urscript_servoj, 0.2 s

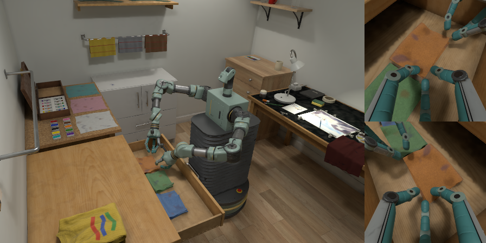R joints 104 24 -123 95 -96 23 -50, 600 3 733, 36 58 -73, 54 -77 -34, 26, tips 0 -21 147, 18 11 147, -18 10 147. L joints 87 48 -96 95 -94 46 -88, 605 148 733, 36 -58 -73, -54 -77 34, 26, tips 0 21 147, 18 -11 147, -18 -10 147. Torso joints 140. Base. Camera 1137 1367 1822, -42 -76 -50, -89 46 4
servoj([1.8173, 0.4265, -2.1506, 1.6633, -1.6805, 0.4013, -0.8745]) # right
rq_move(208) # right
set_thumb([0.000, -0.021, 0.147]) # right
set_index([0.018, 0.011, 0.147]) # right
set_middle([-0.018, 0.010, 0.147]) # right
servoj([1.5239, 0.8330, -1.6814, 1.6592, -1.6358, 0.8056, -1.5397]) # left
rq_move(209) # left
set_thumb([0.000, 0.021, 0.147]) # left
set_index([0.018, -0.011, 0.147]) # left
set_middle([-0.018, -0.010, 0.147]) # left
set_torso([0.140])
set_base([0.000, 0.000, 0.0000])

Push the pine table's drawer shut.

servoj([1.8789, 0.4484, -2.1752, 1.7236, -1.6745, 0.3993, -0.8432]) # right
set_thumb([0.000, -0.022, 0.147]) # right
set_index([0.018, 0.010, 0.147]) # right
servoj([1.5615, 0.8698, -1.6795, 1.7111, -1.6384, 0.8362, -1.5236]) # left
rq_move(208) # left
set_index([0.019, -0.011, 0.147]) # left
set_middle([-0.019, -0.011, 0.147]) # left
set_torso([0.139])
set_base([0.000, 0.000, -0.0004])
